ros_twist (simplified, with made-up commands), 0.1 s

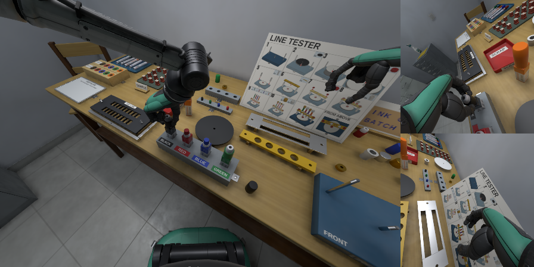R 491 -423 200, 0 0 -100, 98 20 0, 47, tips 15 16 125, 24 77 125, 6 78 125, -9 41 66, -21 39 60. L 470 88 119, 0 0 -100, -43 -90 0, 20, tips 16 -30 125, 24 -64 126, 6 -65 126, -10 -40 63, -21 -39 57. Base. Camera 168 -3 427, 63 -2 -78, -3 -100 1

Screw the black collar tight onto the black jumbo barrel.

right_twist: {linear: {x: 0.000, y: 0.000, z: 0.000}, angular: {x: 0.00, y: 0.00, z: 0.00}}
right_gripper: {position: 0.047}
right_thumb: {thumb_x: 0.000, thumb_y: 0.000, thumb_z: 0.000}
right_index: {index_x: 0.000, index_y: 0.000, index_z: 0.000}
right_middle: {middle_x: 0.000, middle_y: 0.000, middle_z: 0.000}
right_ring: {ring_x: 0.000, ring_y: 0.000, ring_z: 0.000}
right_little: {little_x: 0.000, little_y: 0.000, little_z: 0.000}
left_twist: {linear: {x: 0.000, y: 0.000, z: 0.000}, angular: {x: -0.02, y: 0.01, z: -1.92}}
left_gripper: {position: 0.005}
left_thumb: {thumb_x: 0.000, thumb_y: 0.000, thumb_z: 0.000}
left_index: {index_x: 0.000, index_y: 0.000, index_z: 0.000}
left_middle: {middle_x: 0.000, middle_y: 0.010, middle_z: -0.014}
left_ring: {ring_x: 0.000, ring_y: 0.001, ring_z: -0.010}
left_little: {little_x: 0.000, little_y: 0.000, little_z: 0.000}
cmd_vel: {linear: {x: 0.000, y: 0.000}, angular: {z: 0.00}}
